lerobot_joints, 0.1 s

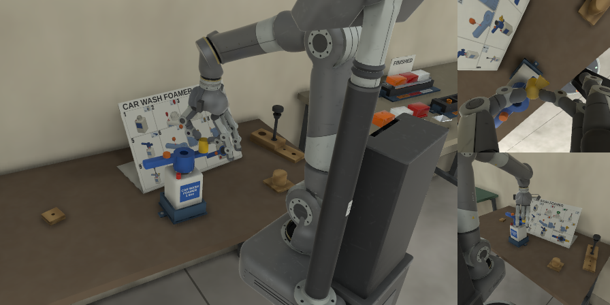R joints 4 -1 -1 116 -18 74 132, 473 -27 233, 4 3 -100, -93 -36 -5, 21, tips 0 -25 157, 30 96 176, 0 19 159, -30 96 176. Torso joints 630. Base. Camera -362 815 911, 56 -64 -52, -73 -69 6
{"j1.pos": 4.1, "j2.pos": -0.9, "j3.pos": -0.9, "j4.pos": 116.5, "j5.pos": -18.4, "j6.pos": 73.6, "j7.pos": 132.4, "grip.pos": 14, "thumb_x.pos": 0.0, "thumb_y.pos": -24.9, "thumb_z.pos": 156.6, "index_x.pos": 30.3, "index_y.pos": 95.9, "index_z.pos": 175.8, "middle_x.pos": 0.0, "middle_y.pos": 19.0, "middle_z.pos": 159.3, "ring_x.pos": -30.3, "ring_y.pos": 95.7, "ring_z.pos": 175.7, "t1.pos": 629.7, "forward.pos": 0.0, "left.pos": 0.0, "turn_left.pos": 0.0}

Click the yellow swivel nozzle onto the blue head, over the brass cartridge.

{"j1.pos": 4.0, "j2.pos": -0.9, "j3.pos": -0.8, "j4.pos": 116.2, "j5.pos": -18.8, "j6.pos": 74.6, "j7.pos": 132.3, "grip.pos": 13, "thumb_x.pos": 0.0, "thumb_y.pos": -25.9, "thumb_z.pos": 157.2, "index_x.pos": 30.3, "index_y.pos": 95.6, "index_z.pos": 176.0, "middle_x.pos": 0.0, "middle_y.pos": 19.0, "middle_z.pos": 159.3, "ring_x.pos": -30.3, "ring_y.pos": 95.4, "ring_z.pos": 175.9, "t1.pos": 628.8, "forward.pos": 0.1, "left.pos": 0.0, "turn_left.pos": 0.0}
